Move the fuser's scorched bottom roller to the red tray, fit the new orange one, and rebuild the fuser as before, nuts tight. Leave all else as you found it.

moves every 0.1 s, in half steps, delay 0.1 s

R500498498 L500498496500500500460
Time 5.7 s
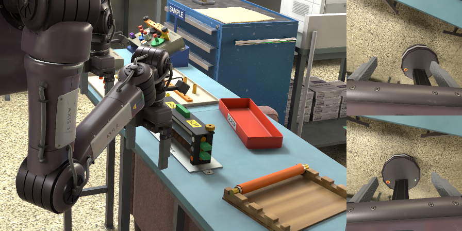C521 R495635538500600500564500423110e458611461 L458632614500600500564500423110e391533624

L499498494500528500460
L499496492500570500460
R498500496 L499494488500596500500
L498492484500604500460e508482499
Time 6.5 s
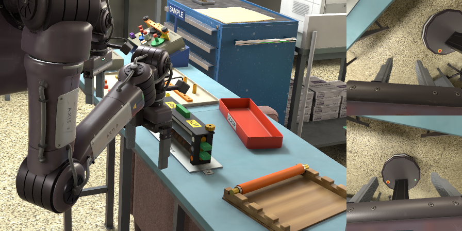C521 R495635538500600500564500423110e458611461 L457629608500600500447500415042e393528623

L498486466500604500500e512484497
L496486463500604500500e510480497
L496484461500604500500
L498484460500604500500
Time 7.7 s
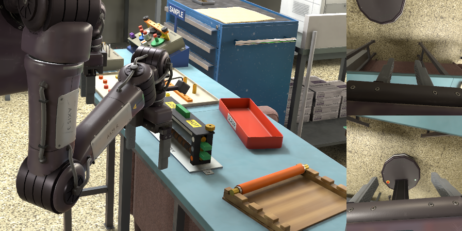C521 R495635538500600500564500423110e458611462 L456620584500600500481500598042e402515620

L496486461500604500500e524474486
L498486462500604500500e521474488
L498486464500604500500e524480486
L498486466500604500500e522478486
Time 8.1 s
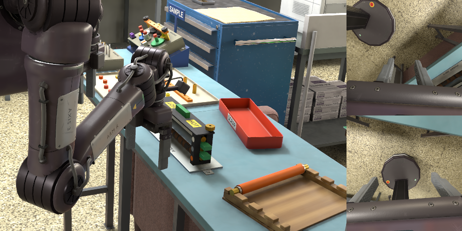C521 R495635538500600500564500423110e458611462 L455617577500600500557500582042e407509617

L495488469500604500500e518478486
L497490474500604500500e516478486
L496492478500604500500e511494493
L498492482500604500500e508506501
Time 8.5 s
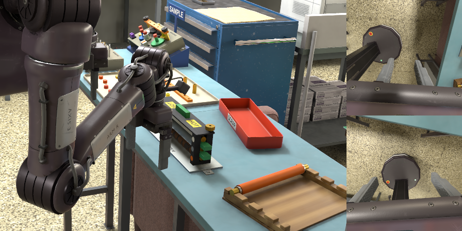C521 R495635538500600500564500423110e458611462 L455615571500600500599500517042e410505614

L497494486500576500500e506504501
L499496490500534500500
L499498494
L498498496
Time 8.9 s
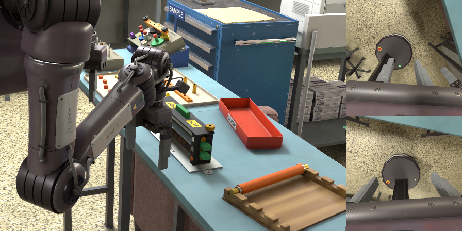C521 R495635538500600500564500423110e458611462 L455615569500600500598500482042e411506614

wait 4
L498498496
hold
L498498496
hold
hold
hold
R502496500502500498500
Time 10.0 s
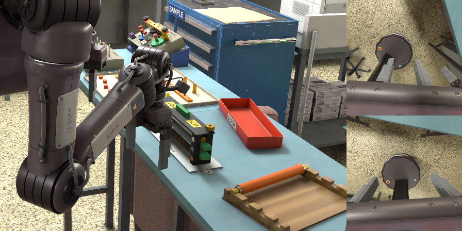C521 R495635538500600500564500423110e458611462 L454614569500600500598500482042e411505614

R507492507505500494500
R512486515505498490500
R517480526508498485500
R523472535512498479500e531500507
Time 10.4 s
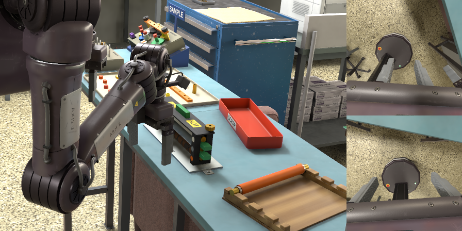C521 R498633542507600504564498423110e462611462 L454614569500600500598500482042e411505614

R526464543517498476500
R525456551521496474500
R525450555525494472500e554496508
R520442558527492471500e557492508
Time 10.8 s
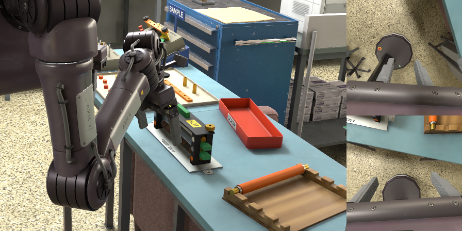C521 R504624553526595519566497425110e472610463 L454615569500600500598500482042e411506614

R512438562531490471500e568486507
R503436565533488471500e574480506
R496436562533484475500e578474506
R486440555533480477500e582468504
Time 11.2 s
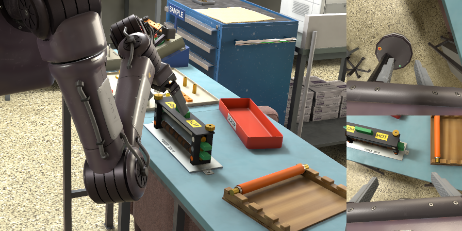C521 R505610568542580543572499431110e489606464 L454614569500600500598500482042e411505614

R475450546530478481500e584462503
R468462535526474487500e585452499
R464480520519472492500e583444494
R458506500510474497500e582436486
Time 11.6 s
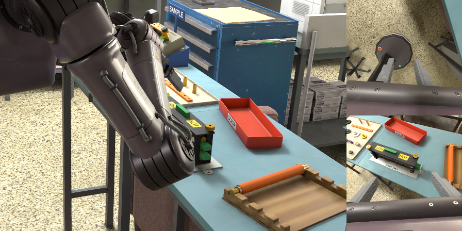C521 R499602576540564565584503446110e508595464 L454614569500600500598500482042e411505614

R453544471499474506500e577430478
R453572445488476517500e569426473
R456564443486480521500e558426484
R460536464486480519500e552430503
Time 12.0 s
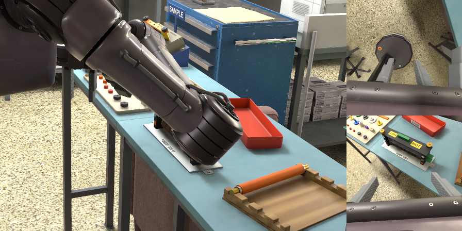C521 R489613567522570567592508461110e524579460 L454614569500600500598500482042e411505614

R464518476486480517500e544428519
R473516473484482516500e539426516
R482518462480486516500e533424511
R493518449474492515500e529422511
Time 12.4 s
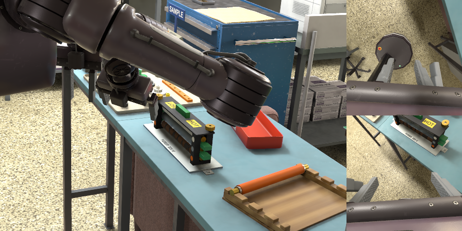C521 R484617562507578562594515471110e530567462 L454615569500600500598500482042e411506614

R506518440471496513500e523422508
R517518433469502511500e520422502
R524514428469506511500e512420497
R530508427467512509500e510424497
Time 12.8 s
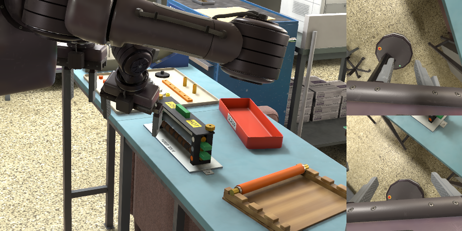C521 R487622546497591540593517467110e537545463 L454615569500600500598500482042e411505614

R531500431469514507500e504428496
R525486448473508505500e500430502
R519474470480502502500e499432510
R516468484484498500500e494430516
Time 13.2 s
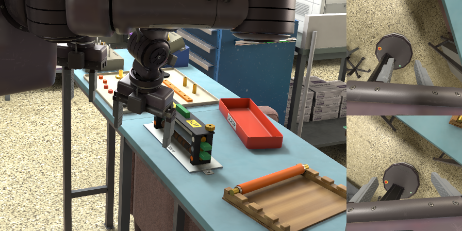C521 R493619535496598522590513458110e537530463 L455614569500600500598500482042e411505614

R513466487486498499500e493434513
R513466487488500499500e486440515
R516468486488502499500e487446509
R516470484488502499500e485448509
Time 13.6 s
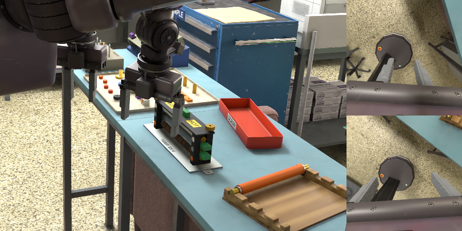C521 R497612532497599512590508456110e534516465 L454615569500600500598500482042e411505614

R514470483488502497500e485452507
R514472483490504497500e483458504
R512474485490504497500e486464503
R509476489492502499500e488470503
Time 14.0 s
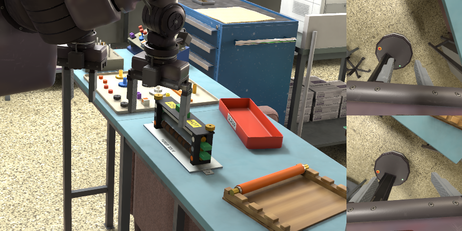C521 R501606529499600504589503454110e531506465 L454614569500600500598500482042e411506614

R509482489494504499500e488472501
R507484491496504498500e490478501
R505488492496502498500e491484505
R501492494
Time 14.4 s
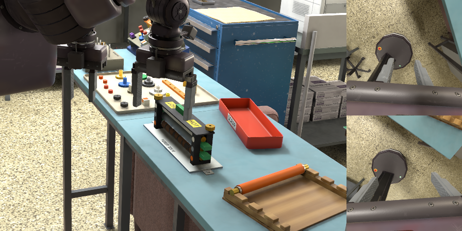C521 R503603527500600501588500452110e529501465 L454614569500600500598500482042e411505614

R500494496
hold
hold
hold
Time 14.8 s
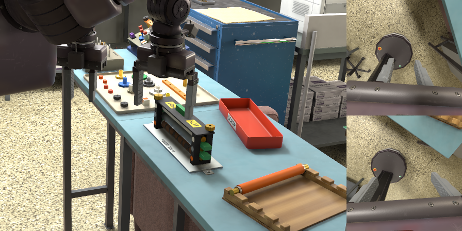C521 R503602527500600500588500452110e528500464 L454614569500600500598500482042e411505614

hold
R496500500
R494498497
hold
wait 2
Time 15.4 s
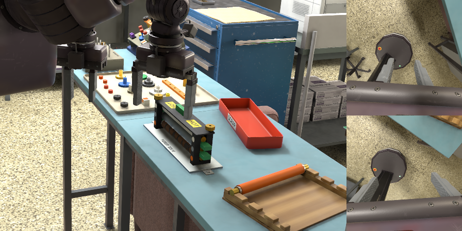C521 R503602527500600500588500452110e528500464 L454614569500600500598500482042e411505614

B501501499
B505505497
R498500500 B512511494
B519518491
R499500510498500500500 B526525487
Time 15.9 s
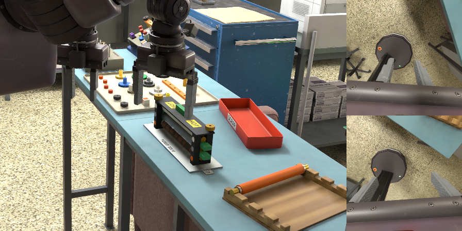C521 R504602529500600501587500451110e529501469 L456614572500600501598500481042e414505620

R499500510 B532531484
B537535482
B541539480
R496498496 B544542478
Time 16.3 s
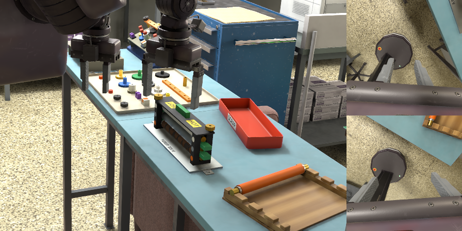C521 R508602546500600500584500446110e530501485 L463615591500600500597500476042e424506642

B546543476
B548544476
B549546476
B548546476
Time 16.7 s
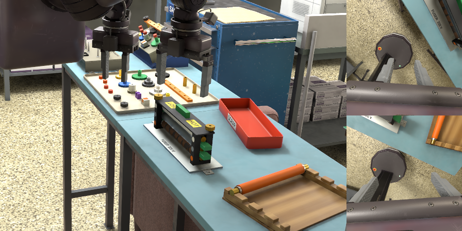C521 R516602567500600500580500440110e533500505 L473614615500600500595500469042e439505669

B546544476
B544541478
B540537480
B535533482
